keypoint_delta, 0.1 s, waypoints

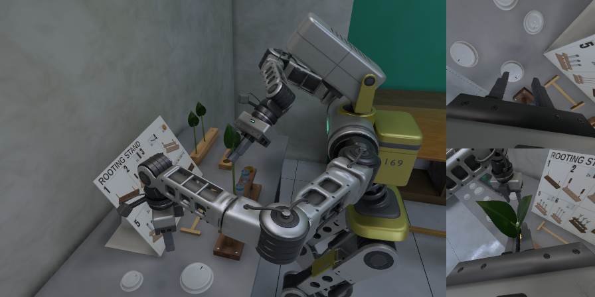R 5 422 654, -66 63 -42, -54 0 84, 5. L -161 568 513, 0 100 0, -21 0 98, 48. Base. Camera 722, -2 52 86, 100 4 0

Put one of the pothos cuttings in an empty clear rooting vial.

R497526494503501496498502504 L500500500501500500499500500 B500500500
